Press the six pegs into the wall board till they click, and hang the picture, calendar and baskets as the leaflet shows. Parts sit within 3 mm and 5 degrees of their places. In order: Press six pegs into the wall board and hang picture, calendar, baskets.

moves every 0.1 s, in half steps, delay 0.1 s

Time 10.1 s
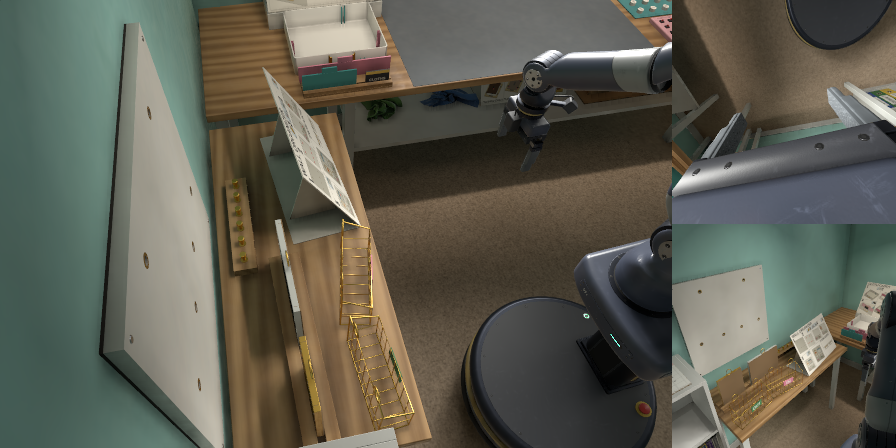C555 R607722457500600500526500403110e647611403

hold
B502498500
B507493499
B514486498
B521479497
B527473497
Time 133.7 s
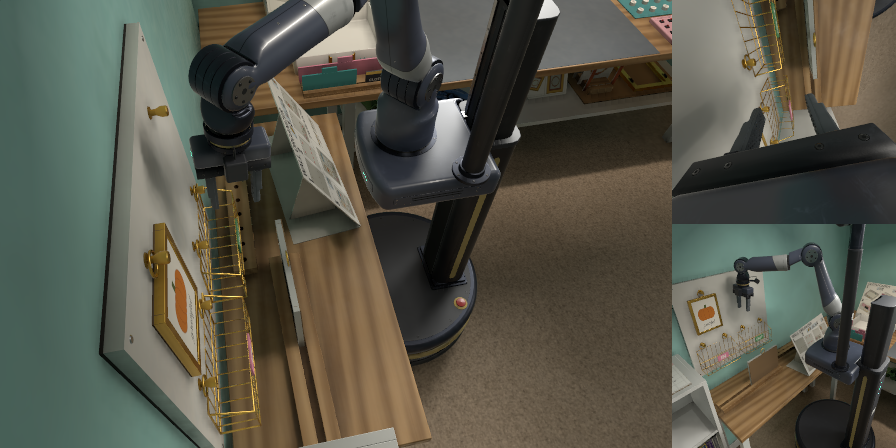C555 R457665374492599493592510537056e516594442

R511540509504464495500
R511540509503464495500
R510540511503464495500
R510542511504464495500
R510544511503464495500
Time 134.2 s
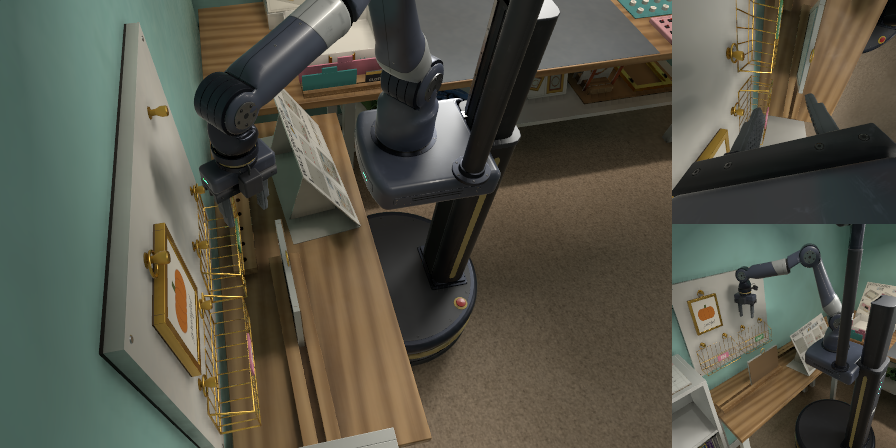C555 R460676376498600495574505567056e514595440

R510546511503464495500
R509544513502464496500
R511546514501464494500
R511548514501464494500
R511548514501464494500
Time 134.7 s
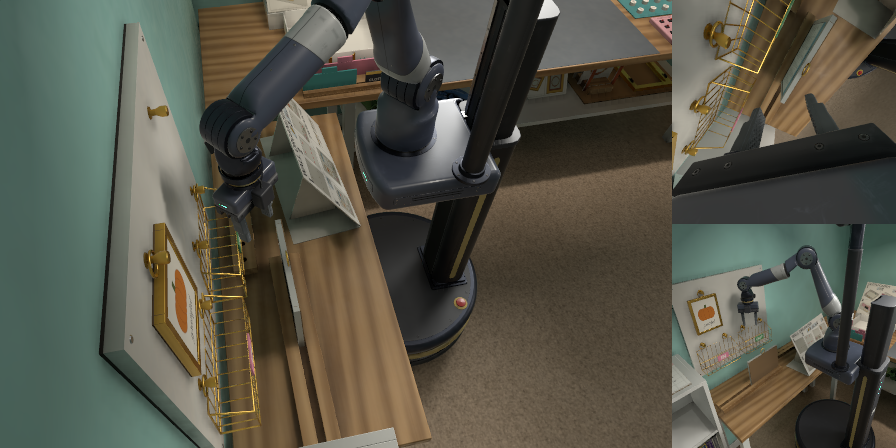C555 R462690379505600498547500588056e511597438

R511548514501464494500
R510550516502464492500
R510552516500464491500
R510554516497466492500
R512554517497466492500
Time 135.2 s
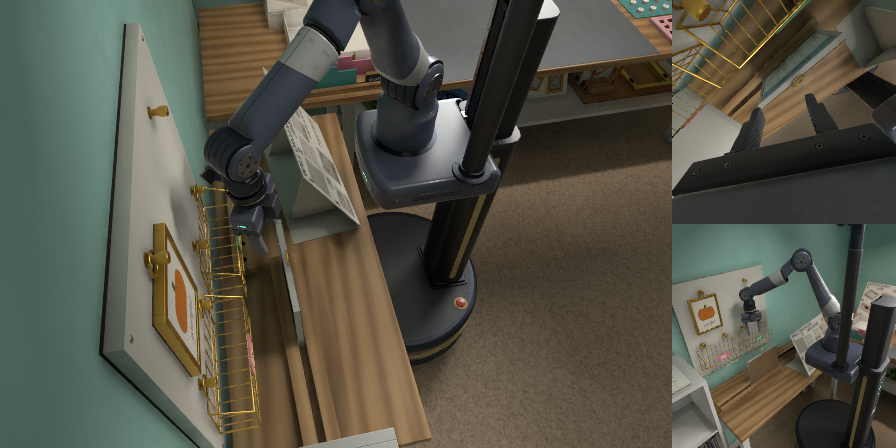C555 R465704382513599501514497599056e506601434

R511556518500464491500
R510554518498466490500
R510552516497468492500
R509542515496476494500
R507528510498484495500
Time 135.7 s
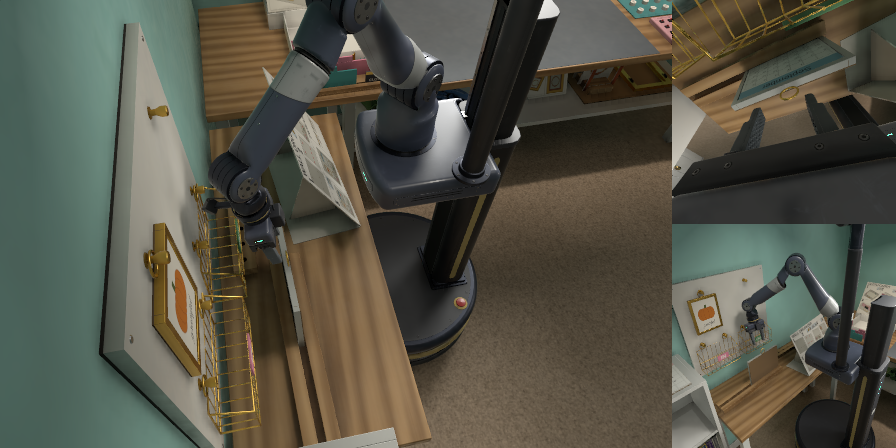C555 R468719386520598504482499598056e501606430

R503514508499492497500
hold
R501498503500500500500
hold
R501500503
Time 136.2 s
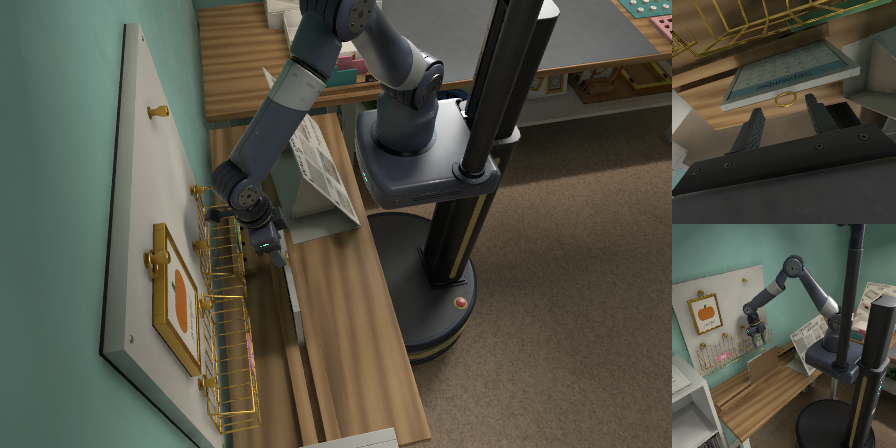C555 R468722387522597505477500597056e500607429

R505514504
R508530506
R511538505
R509536504
R509530504
